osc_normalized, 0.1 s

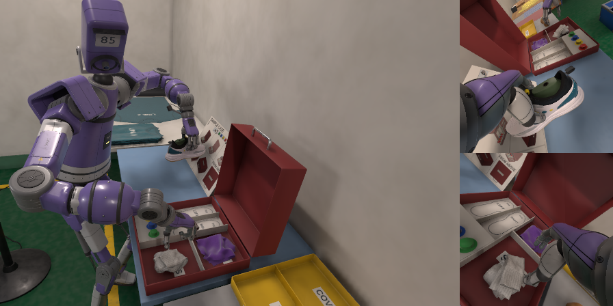R 462 -311 118, -1 0 -100, 68 74 -1, 70, tips 15 4 125, 23 89 126, 6 90 126, -10 40 66. L 318 237 200, -16 7 -98, -71 68 16, 37, tips 15 -21 124, 21 -72 125, 4 -75 124, -12 -75 121. Base. Camera 673 -1005 806, -10 89 -44, 98 16 10

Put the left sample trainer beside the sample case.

[0.000, 0.000, 0.000, 0.000, 0.000, 0.000, -0.47, 0.000, 0.000, 0.000, 0.000, 0.000, 0.000, 0.000, 0.000, 0.000, 0.000, 0.000, 0.000, 0.000, 0.000, 0.000, 0.000, 0.000, 0.000, 0.54, 0.000, 0.000, 0.000, 0.000, 0.000, 0.000, 0.000, 0.000, 0.000, 0.000, 0.000, 0.000, 0.023, -0.085, -0.097]
